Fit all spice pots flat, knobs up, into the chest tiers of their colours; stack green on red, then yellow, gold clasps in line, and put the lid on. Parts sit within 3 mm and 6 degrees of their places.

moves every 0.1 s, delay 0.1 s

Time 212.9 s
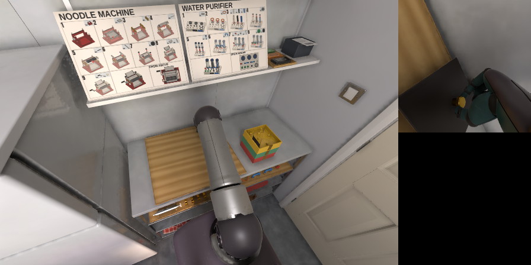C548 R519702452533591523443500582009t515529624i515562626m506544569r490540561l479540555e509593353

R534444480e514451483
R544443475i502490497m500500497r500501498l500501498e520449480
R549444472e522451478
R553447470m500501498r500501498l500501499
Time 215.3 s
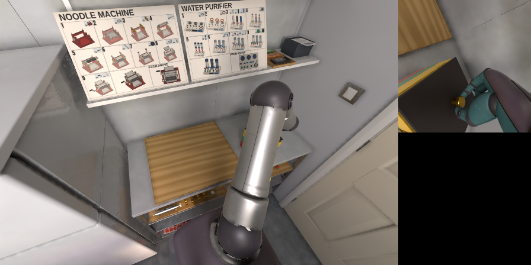C547 R599666407534591523444500583009t515529625i516562626m506545563r490542556l478542551e548559334

R498498498
hold
hold
hold
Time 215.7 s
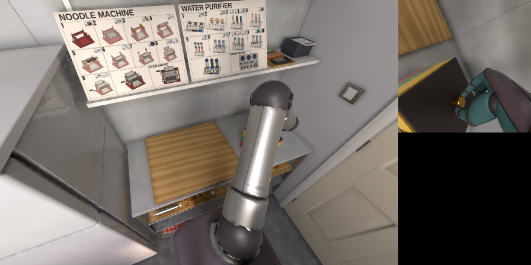C547 R599666407534591523444500583009t515529625i516562626m506545563r490542556l478542551e547559334

hold
R501500499501500499500
R501501499502501499500
R501503499502501498500
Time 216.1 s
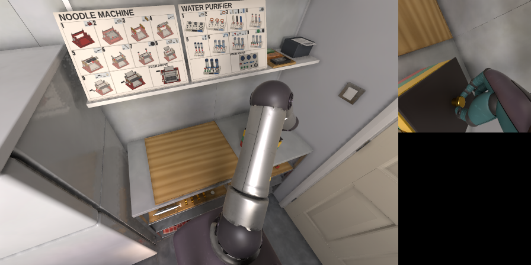C547 R599666407534591523444500583009t515529625i516562626m506545563r490542556l478542551e547559334

R500504499
R500505499501500498500
R499505498
hold
